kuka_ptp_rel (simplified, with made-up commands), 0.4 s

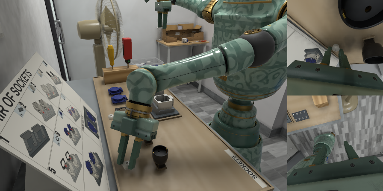R joints 142 71 -109 128 -109 124 -167, 347 -309 1121, 0 0 -100, 0 -100 0, 54. L joints 87 21 -97 38 84 -74 -87, 717 346 872, 36 34 -87, -70 71 -1, 23. Torso joints 308. Base. Camera 779 697 1236, -27 -85 -44, -95 31 -2

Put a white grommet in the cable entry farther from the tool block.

L: PTP_REL {A1 0.14, A2 0.08, A3 0.03, A4 0.34, A5 0.02, A6 -0.28, A7 0.28}
L: GRIP(13.9)
